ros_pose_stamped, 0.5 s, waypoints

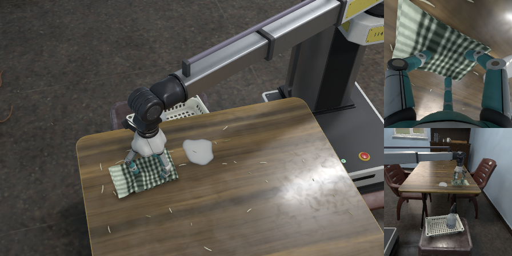R 445 -907 785, 0 1 -100, -8 100 1, 75, tips 0 -46 147, 40 23 147, -39 23 146. Camera 1355 -1041 1935, -65 18 -73, 26 97 1
pose: {position: {x: 0.4451, y: -0.9069, z: 0.7845}, orientation: {x: 0.039, y: -0.999, z: -0.005, w: 0.001}}
gripper: {position: 0.0753}
thumb: {thumb_x: 0.0000, thumb_y: -0.0457, thumb_z: 0.1465}
index: {index_x: 0.0395, index_y: 0.0231, index_z: 0.1465}
middle: {middle_x: -0.0392, middle_y: 0.0231, middle_z: 0.1463}

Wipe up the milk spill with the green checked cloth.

pose: {position: {x: 0.4452, y: -0.9069, z: 0.7725}, orientation: {x: 0.039, y: -0.999, z: -0.005, w: 0.001}}
gripper: {position: 0.0756}
thumb: {thumb_x: 0.0000, thumb_y: -0.0459, thumb_z: 0.1466}
index: {index_x: 0.0392, index_y: 0.0229, index_z: 0.1466}
middle: {middle_x: -0.0395, middle_y: 0.0234, middle_z: 0.1463}
